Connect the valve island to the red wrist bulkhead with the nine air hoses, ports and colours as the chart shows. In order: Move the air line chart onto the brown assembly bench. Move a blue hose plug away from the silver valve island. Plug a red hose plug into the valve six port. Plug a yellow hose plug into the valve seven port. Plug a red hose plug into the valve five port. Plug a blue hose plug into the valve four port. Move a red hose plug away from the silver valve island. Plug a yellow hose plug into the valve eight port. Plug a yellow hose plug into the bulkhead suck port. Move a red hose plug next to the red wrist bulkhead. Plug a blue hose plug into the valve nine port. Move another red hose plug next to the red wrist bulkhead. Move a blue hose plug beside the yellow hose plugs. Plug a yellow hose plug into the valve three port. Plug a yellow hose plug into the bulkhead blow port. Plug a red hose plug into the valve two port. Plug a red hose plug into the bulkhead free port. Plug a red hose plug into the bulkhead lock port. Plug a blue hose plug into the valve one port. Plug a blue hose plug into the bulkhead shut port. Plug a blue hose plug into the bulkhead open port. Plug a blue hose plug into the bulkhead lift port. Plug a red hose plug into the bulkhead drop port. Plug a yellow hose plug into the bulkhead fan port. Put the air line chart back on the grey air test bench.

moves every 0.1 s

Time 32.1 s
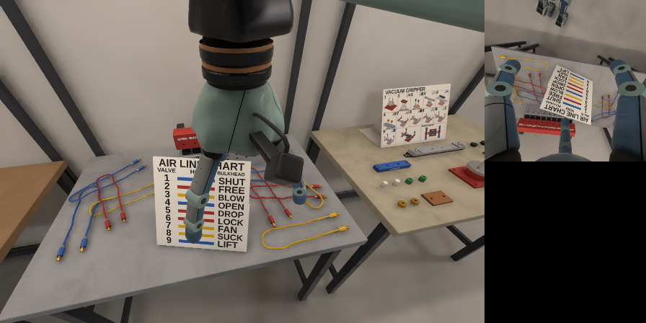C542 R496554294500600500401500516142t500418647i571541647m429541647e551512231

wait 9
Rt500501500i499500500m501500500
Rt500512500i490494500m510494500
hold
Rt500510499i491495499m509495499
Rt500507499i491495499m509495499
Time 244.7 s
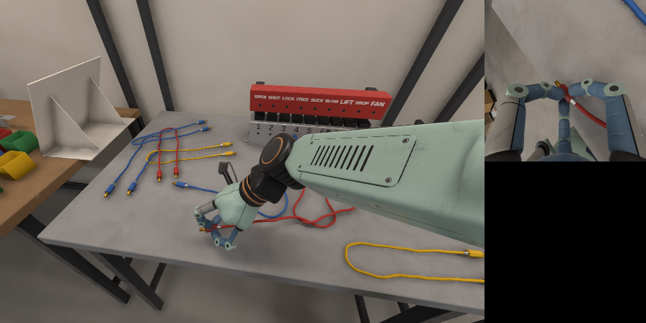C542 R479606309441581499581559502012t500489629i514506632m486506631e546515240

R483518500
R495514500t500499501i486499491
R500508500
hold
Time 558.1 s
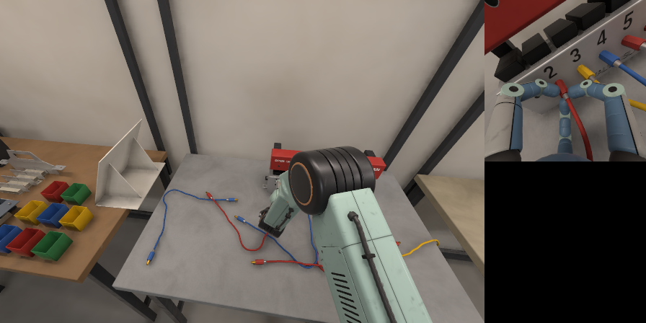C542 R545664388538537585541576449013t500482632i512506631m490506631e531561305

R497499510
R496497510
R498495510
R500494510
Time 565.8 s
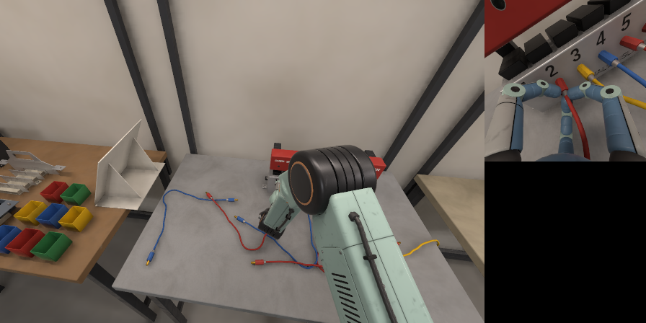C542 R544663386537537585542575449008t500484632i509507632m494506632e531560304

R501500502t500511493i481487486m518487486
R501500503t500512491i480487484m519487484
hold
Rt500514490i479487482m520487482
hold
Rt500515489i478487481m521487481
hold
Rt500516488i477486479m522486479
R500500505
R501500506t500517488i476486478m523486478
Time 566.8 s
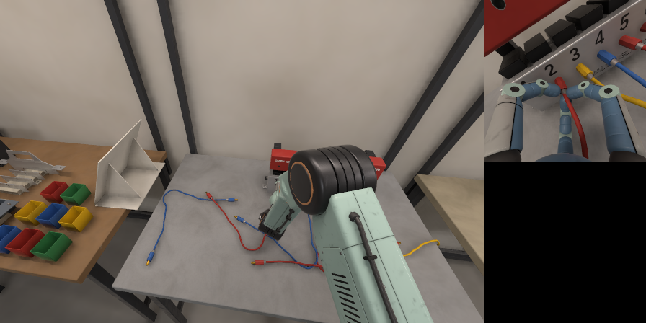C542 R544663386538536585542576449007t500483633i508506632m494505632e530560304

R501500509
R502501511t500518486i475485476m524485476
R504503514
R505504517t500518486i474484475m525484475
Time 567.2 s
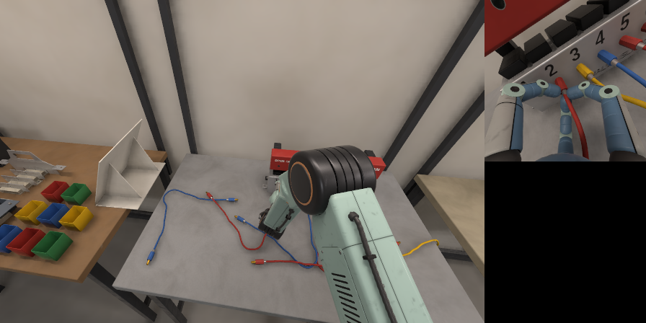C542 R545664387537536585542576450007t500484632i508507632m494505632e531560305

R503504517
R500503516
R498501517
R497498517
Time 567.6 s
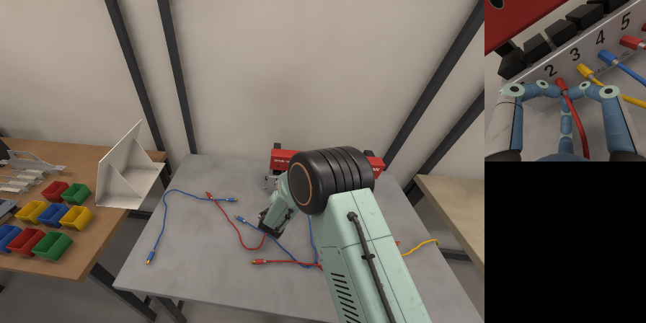C541 R544664388538536585541576449008t500484631i509507632m494506632e530560306

R498496517
R500494516
R503495516
R505497516
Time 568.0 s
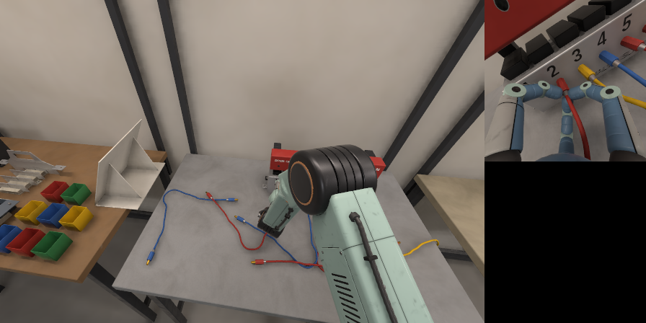C542 R544663387538537585542575449008t500486630i509509632m494508632e531559305

R507500515
R507502515
R505502516
R502501515
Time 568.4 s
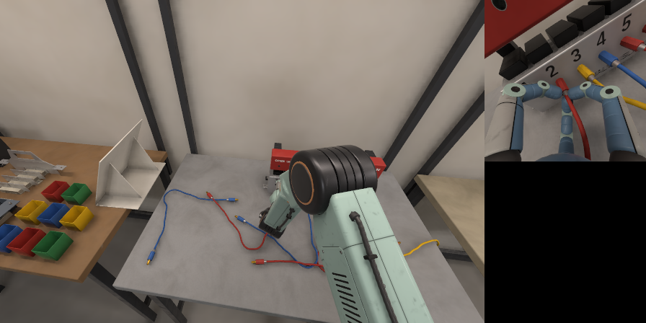C541 R545663388537537585542575449008t500486630i509508632m494507632e531560305

R501500511
R501500507
R501501504
R501501502
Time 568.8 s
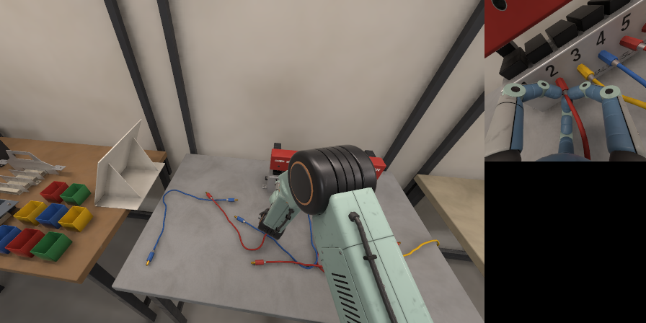C542 R544663386537536585542576449007t500486630i509508633m494507632e530560304

hold
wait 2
Rt500515489i477485477m522485477
Rt500507495i489492489m509493489
Rt500497500i505502498m492503498
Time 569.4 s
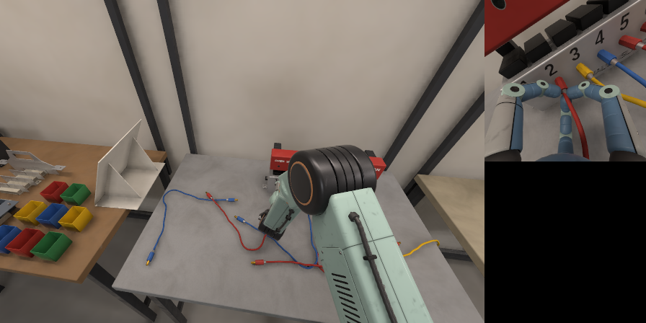C542 R544663386537536585542576449007t500484631i509506633m494505632e530560304

Rt500493501i511505500m486507500
Rt500492502i513506501m484507501
Ri511505502m490505502
Rt500498501i504502501m496502501
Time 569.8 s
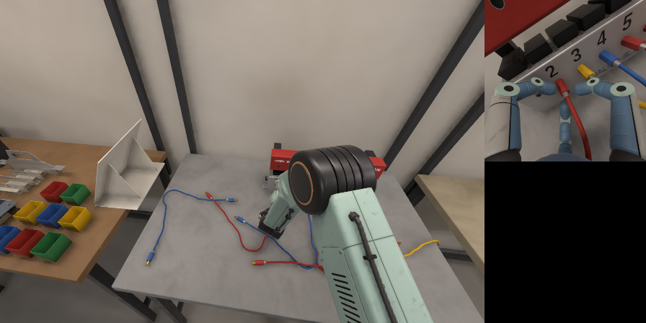C542 R545664387538537585541576449031t500476633i520512632m479512632e531560304

Ri501500500
Rt500501500m501500500
hold
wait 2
R500500496
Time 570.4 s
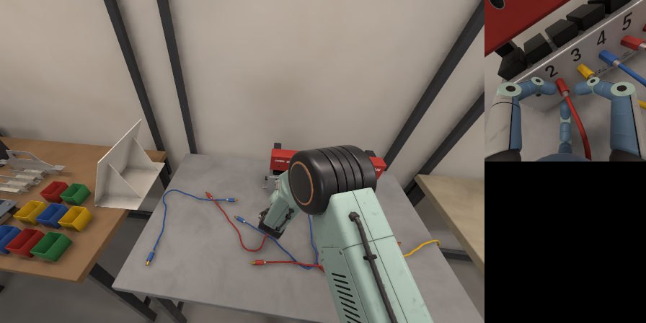C542 R545664386538537585541575449030t500477633i520511632m480512632e531560304

R499500490i500500501
R496499482
R494498475i499501501
R490496471i499500500
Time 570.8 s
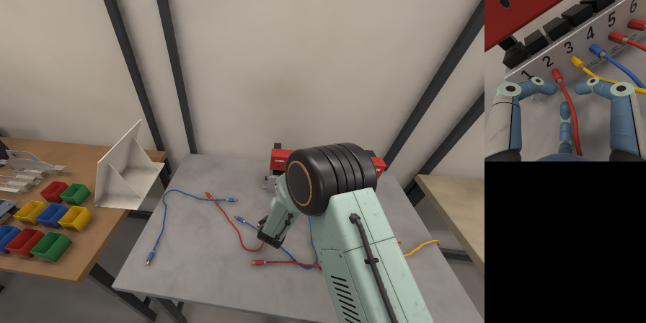C542 R542663377537537585542575449030t500477633i520512633m480512632e529557302

R486493469
R483490472
R482488479
R486490488
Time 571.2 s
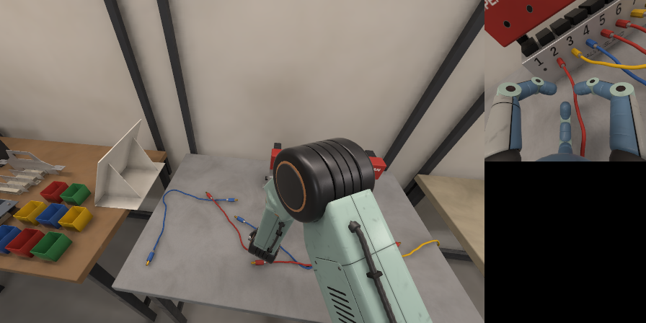C542 R536659367537537585542576449030t500477633i520511633m480512632e523552297

R494495496
hold
hold
R500500500
hold
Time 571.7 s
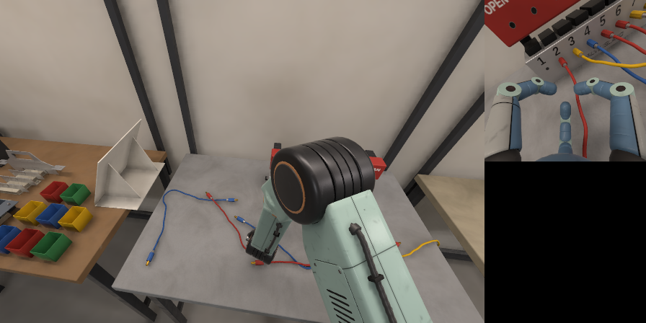C542 R534658366538537585542575449030t500477633i520511633m480512632e522551295

B501504500
B503510500
B505518500
B506524500
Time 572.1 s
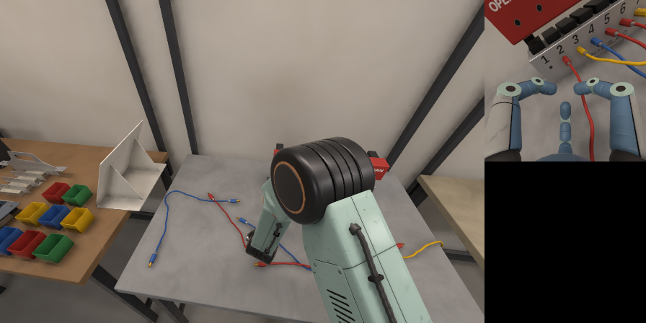C542 R534658366537537585541576449030t500477633i520511633m480512632e521551296

B507528500
B508531500
B509532500
B509532500
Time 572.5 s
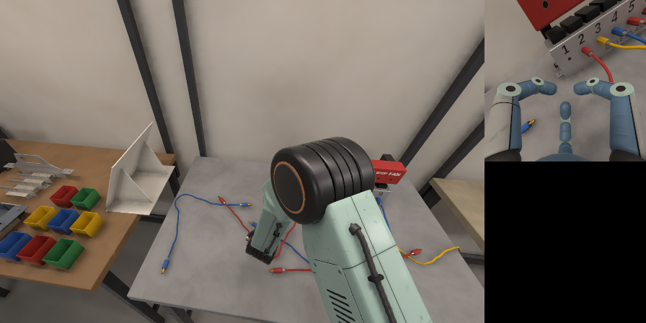C542 R534658366538537585542575449030t500477633i520511633m480512632e522551295

B508530500
B507526500
B506520500
B504514500
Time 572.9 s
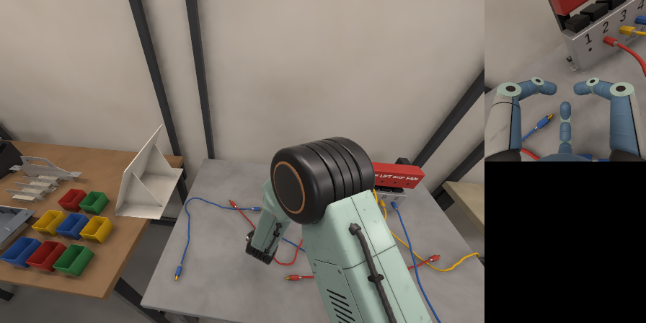C542 R534658366538537585542575449030t500477633i520511633m480512632e521551296

B502507500
hold
hold
hold
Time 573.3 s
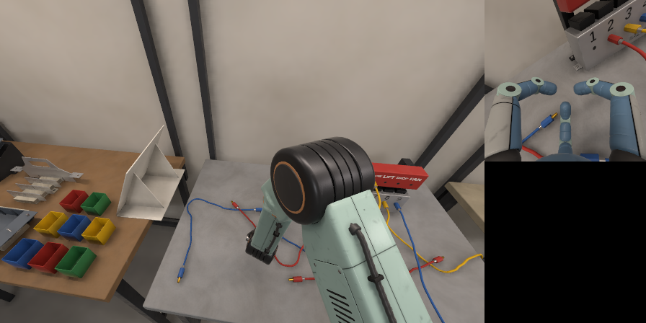C542 R534658366538537585541575449030t500477633i520511633m480512632e522551295

hold
R499500500500501501500t500501499m501499500
R496498498501504504500
R493495496502509508500t500501500
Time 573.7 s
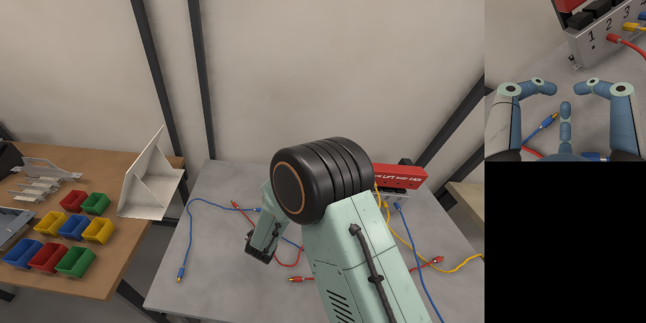C542 R534658366539537584538577449029t500478632i520511633m481511632e521550295

R489492496503515512500
R487491496504519516500
R488492495505520518500
R490493495505520519500
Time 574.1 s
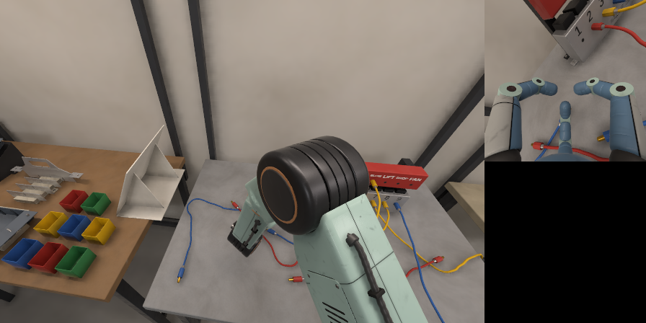C542 R529654363551542575506585448028t500478633i520511633m481511632e516547290

R491493497504520519500
R491493498504520519500
R493494497504520518500
R493494497504520518500
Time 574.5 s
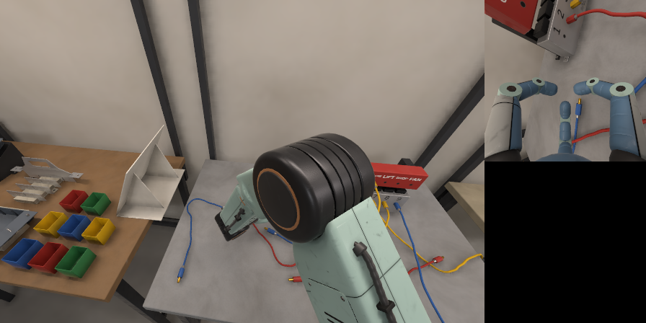C542 R526652361558553562467585459028t500478633i520511633m481511632e515544287

R493494498504521519500
R494495499504520519500
R495495499504520519500
R495495499504520519500
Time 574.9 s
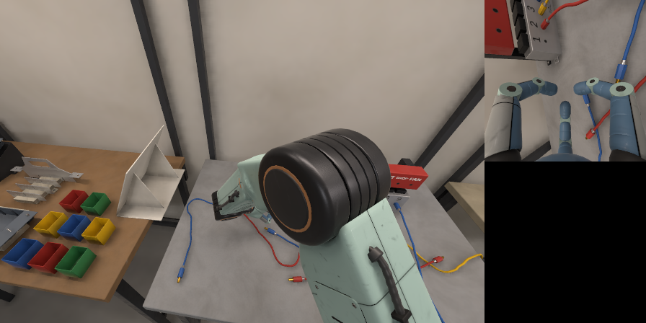C542 R523650360558564550438575477028t500478633i520511633m481511632e517541285

R494496499504520518500
R494496499503520518500
R495496499503520519500
R495496499503521519500
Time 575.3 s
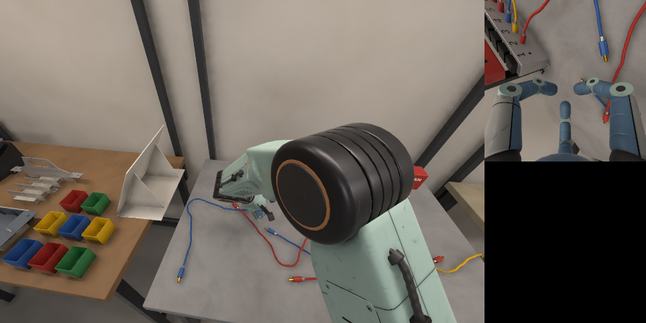C542 R520649359550579536414551508028t500478633i520511633m481511632e520539284

R495497500503521518500
R495497500502521518500
R495498500502521518500
R496498500501521517500
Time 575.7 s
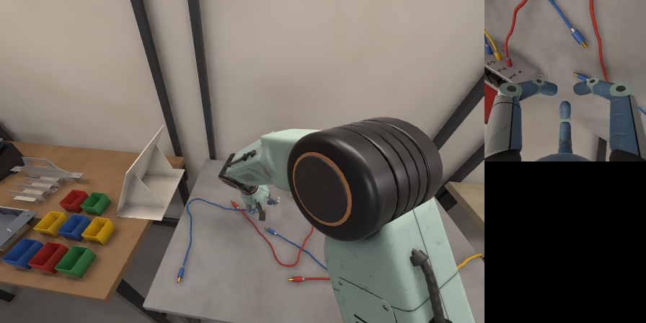C542 R517648359537589525412526539028t500478633i520511633m481511632e524537283

R495498501501521517500
R495498501501522518500
R495499501501522517500
R495499501500522516500
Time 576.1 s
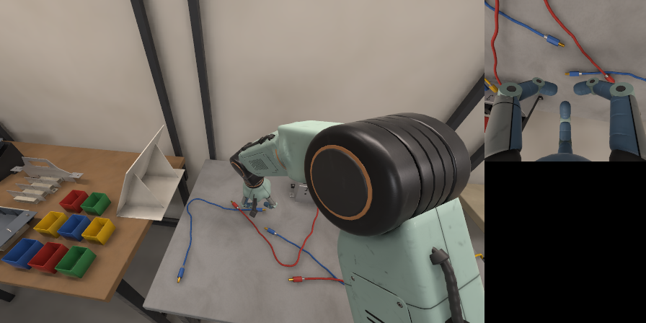C542 R515647359522596518423505564028t500478633i520511633m481511632e529535283

R495500501499522516500
R495500501499522517500
R495501501499523516500
R495501502499523516500
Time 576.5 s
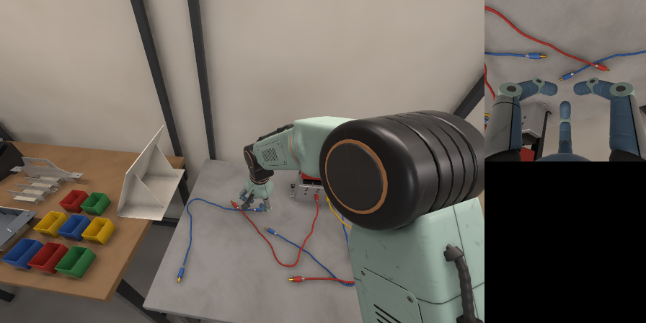C542 R511648359501599513455489588028t500478633i520511633m481511632e533535284

R495501502498523515500
R496501502498523515500
R496502501497523515500
R495502502497523514500
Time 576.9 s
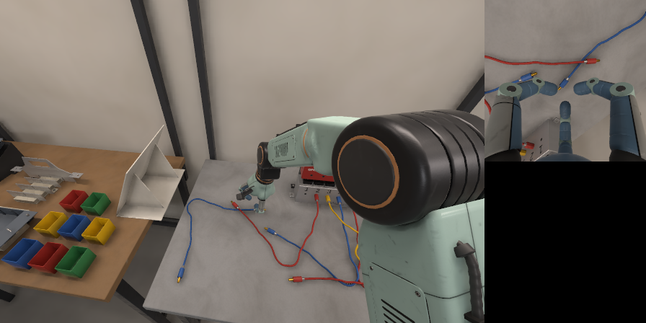C542 R509648360485598513487485598028t500478633i520511633m481511632e536535285

R495502502496523514500
R495503502496524514500
R496503502496524513500
R496503502495523513500
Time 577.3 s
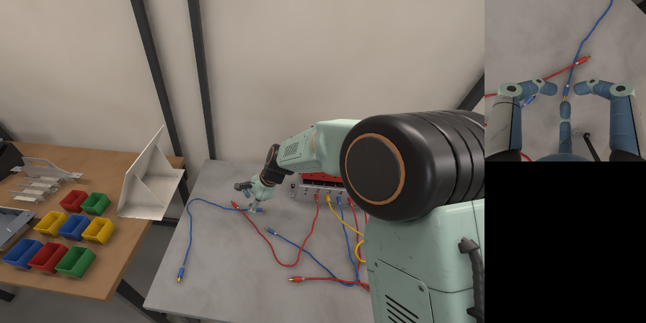C542 R506649361469594516530493595028t500478633i520511633m481511632e539535285

R495503502495524513500
R495503503495524513500
R495503503494523513500
R494504503494524512500
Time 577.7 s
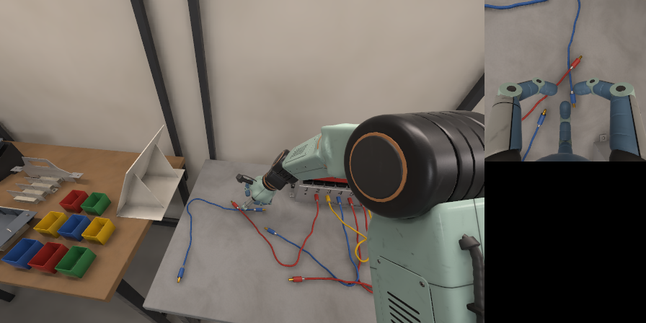C542 R503650363458588522562510577028t500478633i520511633m481511632e540536286

R494504502493524512500
R494504502493524512500
R494504502493524511500
R494504503493524511500
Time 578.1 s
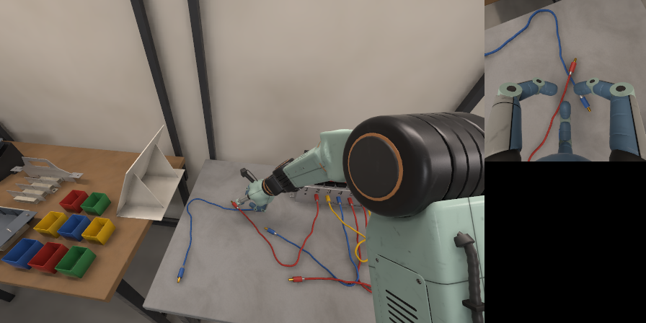C542 R500652364453583530583530547028t500478633i520511633m481511632e540536287

R493504503493523511500
R493505503492524511500
R493505503492524510500
R493506503492524510500
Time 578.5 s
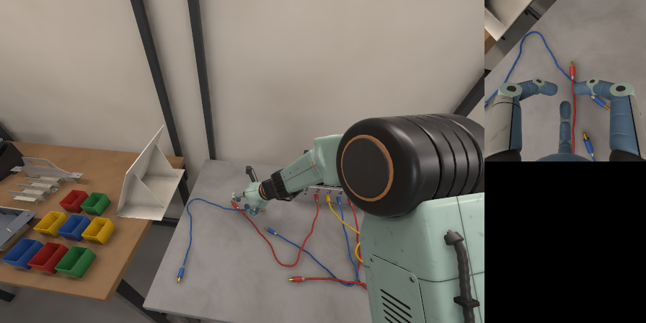C542 R497654366452579538587548511028t500478633i520511633m481511632e539537288

R493506503492524510500
R493507504491524510500
R493509504491524510500
R494510504491524510500
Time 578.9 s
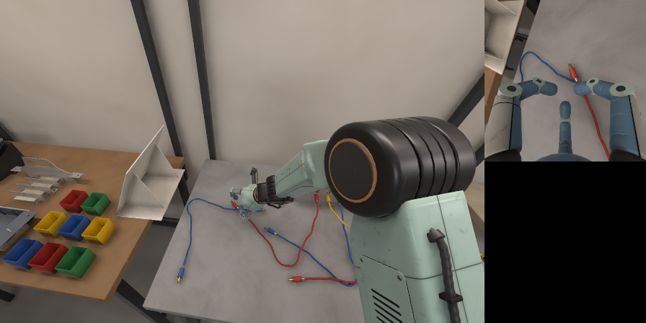C542 R495657367454577544578559477028t500478633i520511633m481511632e536539289

R495511503491524510500
R496511503491522509500
R497511503493518507500
R497508503495513505500
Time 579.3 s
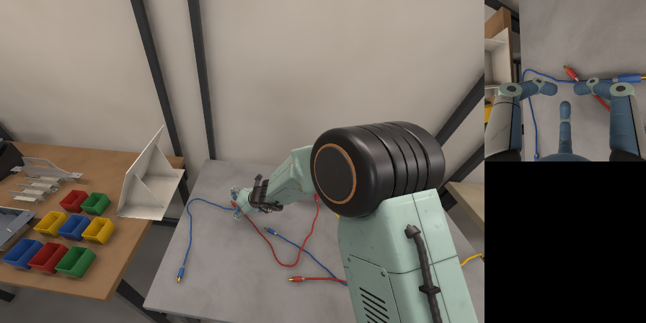C542 R493661369459577548555563446028t500478633i520511633m481511632e533542291

R499504501497507502500
hold
hold
hold
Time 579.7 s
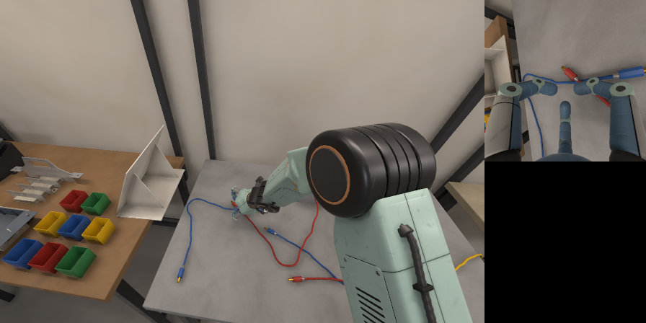C542 R493663369461578549548563438028t500478633i520511633m481511632e532543292

R496506508
R492511516
R491513519500499500500
R492513518
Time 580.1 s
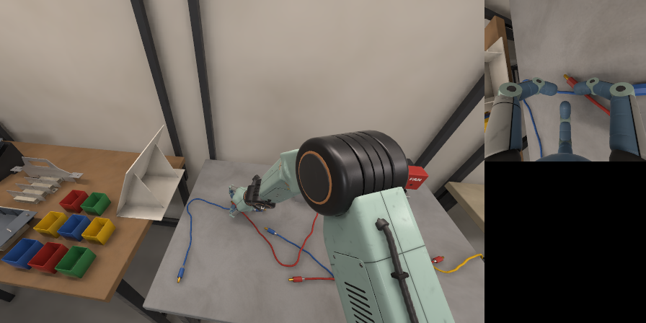C542 R490668376461578549549562439028t500478633i520511633m481511632e530548296

R496514510
R499515503
R500512501
R501508501
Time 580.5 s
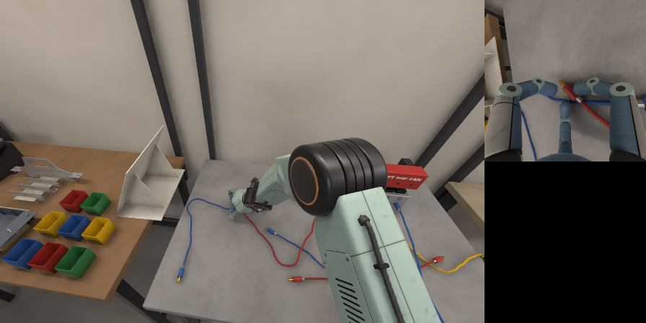C542 R489673378461578549549562439028t500478633i520511633m481511632e529553299

R506504505
R511502509501501500500
R512501511501508500500
R511500509500516500500
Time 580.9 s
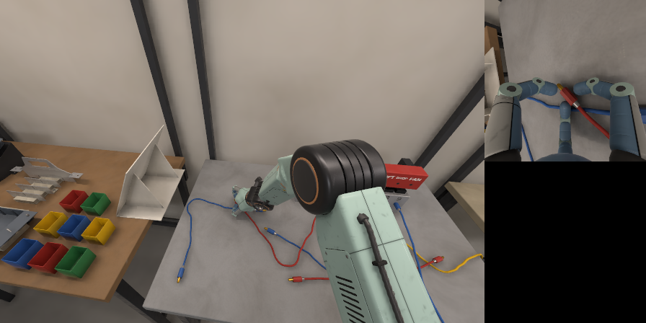C542 R493674382465578553543563436028t500478633i520511633m481511632e530555301

R507501505499516500500
R501504500
R498506499
R499506500m499501501
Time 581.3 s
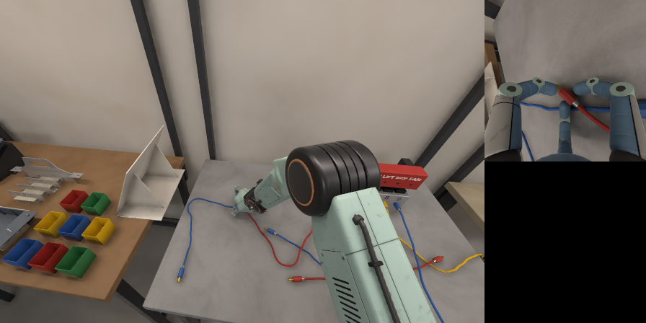C542 R494675382471578555536563431026t500478633i520511633m483509631e528555301

R499505500
Ri499500500m498503503
Ri499501500m497504504
Rm496505504
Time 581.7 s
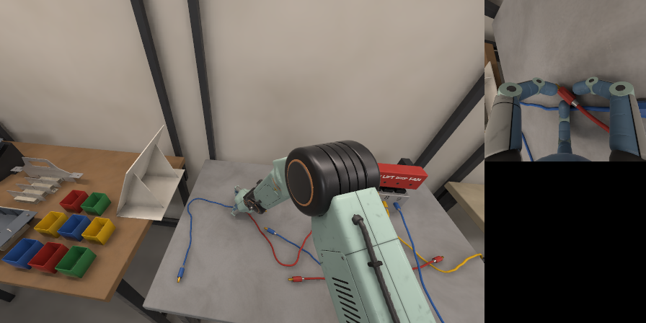C542 R494676382471578555536562431026t500478633i520510633m483508631e528555301

Ri498502500m496506504
hold
Ri498503500m495507505
Rm495507505
R499504500m494508505
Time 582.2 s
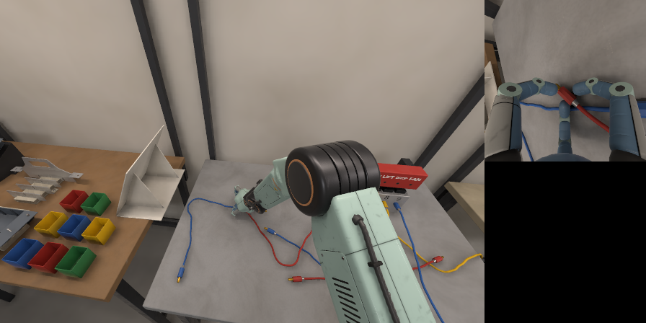C542 R494676382471578555536563431025t500478633i519510632m483509631e528555301

R498502498m494508505
R497502497
R498505498m493509505
R499506499
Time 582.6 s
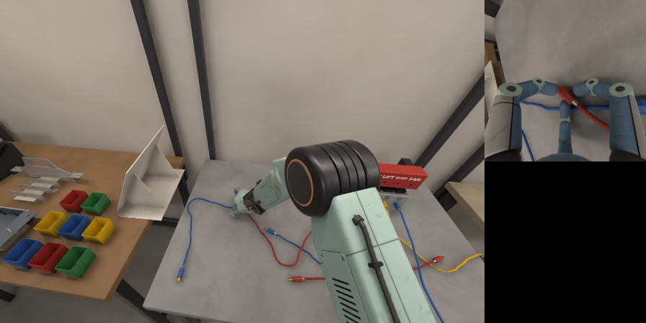C542 R494675381471578556536563431026t500478633i518511632m483509632e528555300

Rm492509505
Ri500502500m492510505
Ri501502501
hold
R499506500t500505500i497498501m502501503
R499507500m503499501
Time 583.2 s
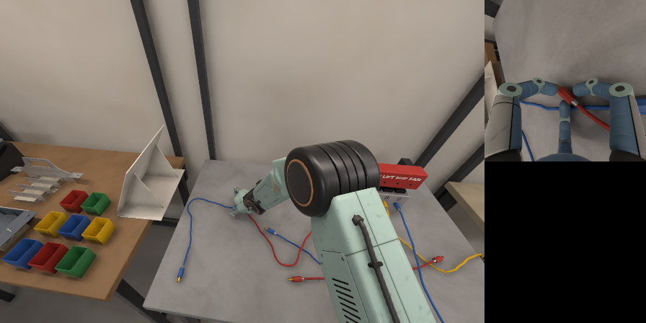C542 R494676381471578556536563431025t500479633i518511632m483509632e528555301

Rt500505500i496498500m504499501
Rt500501499i498500499m502501500
Rt500503498i495499497m504500498
hold
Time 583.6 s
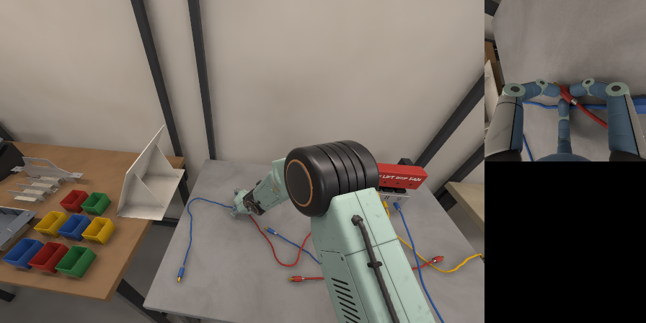C542 R494676381471578555536563431017t500483632i515507632m486505631e528555301

R500504502i495499498m505500499
R500501501t500503499i495499498m505500499
R500497501t500504498i494499497m506499498
R500493502t500504498i494498497m507499497
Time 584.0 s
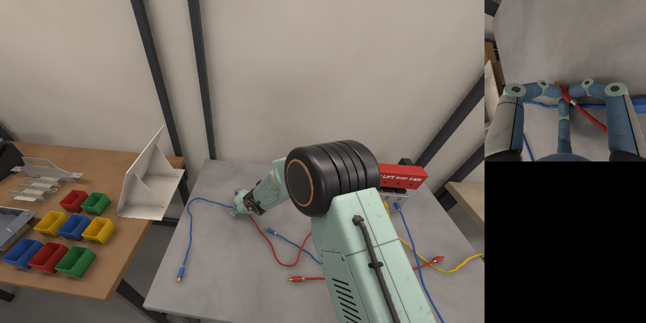C542 R494676381471578555536562431015t500485631i514507631m486505631e528555300

R500489501t500504498i493497496m508498496
R500486500i492497496m509497495
R500488500t500503499
R500494500t500503499i491496495m510497494
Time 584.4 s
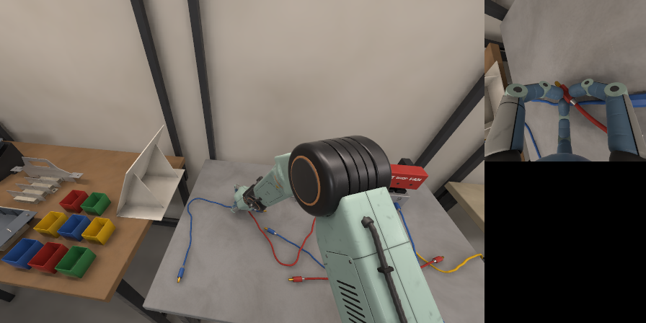C542 R494670381471578556536563431012t500488629i514506631m486506632e529551298

R500499500i491497495m509497494
Rt500501500i493498496m508498495
Rt500499501i494499497m506499496
R500495501502499500500t500501500i492497495m509497495
